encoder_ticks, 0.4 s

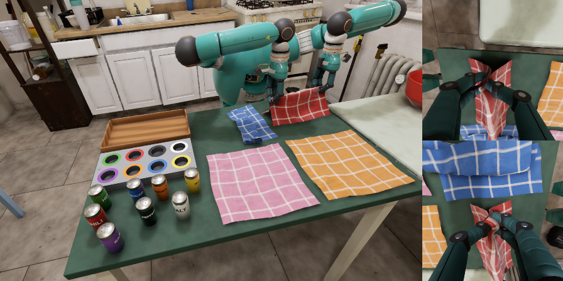R joints 140 59 -74 111 112 -96 -96, 452 -70 85, 0 0 -100, -100 -1 0, 0, tips 0 -5 146, 12 5 148, -12 3 145. L joints 151 72 -89 118 -64 88 77, 446 129 84, 1 0 -100, 100 1 1, 0, tips 0 -6 141, 12 -17 145, -12 -17 144. Torso joints 224. Base. Camera 1133 -426 480, -78 12 -61, 20 98 -6
3640,2725,1210,3310,3319,953,954,0,0,-5,146,12,5,148,-12,3,145,3762,2866,1038,3389,1318,3052,2926,0,0,-6,141,12,-17,145,-12,-17,144,224,0,0,2048

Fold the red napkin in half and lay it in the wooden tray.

3669,2721,1226,3279,3348,919,947,0,0,26,124,12,-21,132,-12,-19,133,3787,2864,1060,3358,1350,3094,2914,0,0,-25,127,12,3,137,-12,0,137,225,0,0,2048
